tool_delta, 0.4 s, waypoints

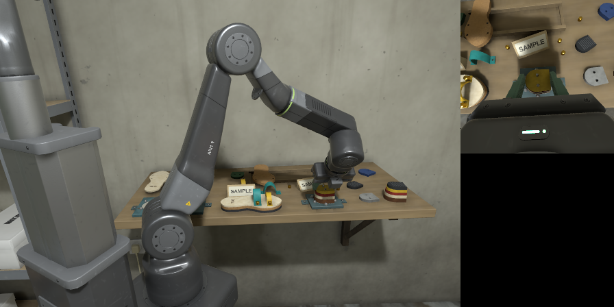R 284 400 819, 0 76 66, 100 0 0, 52. Base. Camera 461, -2 32 95, 100 6 0

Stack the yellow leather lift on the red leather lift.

R500500500500500500516 B500500500
